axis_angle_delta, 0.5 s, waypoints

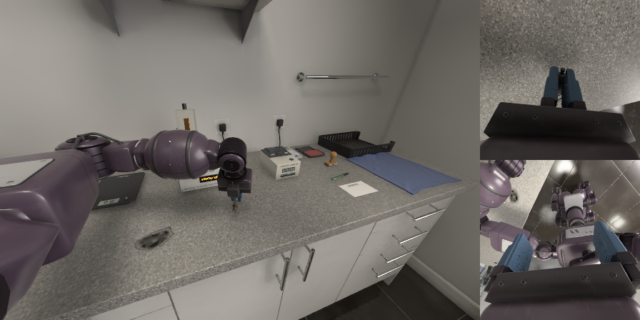R 451 85 533, 0 0 -100, 0 -100 0, 94. L 603 244 73, 29 9 -95, 33 -94 1, 10. Camera 230 42 411, 80 41 -45, 46 -89 0

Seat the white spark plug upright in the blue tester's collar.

right position: 0.0 0.0 0.0
left position: 2.7 6.6 7.5; rotation: 0.40 -0.86 0.32 33.7; gripper: 0.0
